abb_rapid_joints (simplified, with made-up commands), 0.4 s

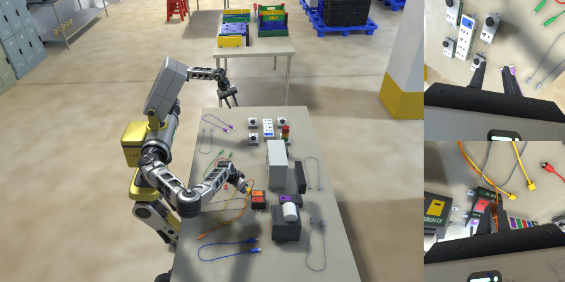R joints 100 52 -109 123 -108 56 -144, 432 -132 116, 34 27 -90, -65 76 -2, 12. L joints 32 106 -23 115 -80 74 -61, 376 439 239, 33 0 -94, -93 -17 -33, 34. Torso joints 389. Base. Camera 442 -1187 1208, -10 79 -60, 99 8 -7
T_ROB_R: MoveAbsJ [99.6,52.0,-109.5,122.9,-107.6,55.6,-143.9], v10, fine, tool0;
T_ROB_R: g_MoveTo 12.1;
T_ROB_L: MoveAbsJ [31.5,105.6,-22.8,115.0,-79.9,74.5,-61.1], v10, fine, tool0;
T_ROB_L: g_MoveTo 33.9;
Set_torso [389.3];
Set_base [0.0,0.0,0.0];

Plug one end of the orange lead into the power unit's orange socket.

T_ROB_R: MoveAbsJ [89.5,50.1,-106.9,117.2,-128.3,40.1,-134.8], v200, fine, tool0;
T_ROB_R: g_MoveTo 0.0;
T_ROB_L: MoveAbsJ [31.6,105.7,-23.0,115.1,-79.9,74.3,-61.1], v10, fine, tool0;
Set_torso [390.2];
Set_base [-0.1,0.0,0.0];
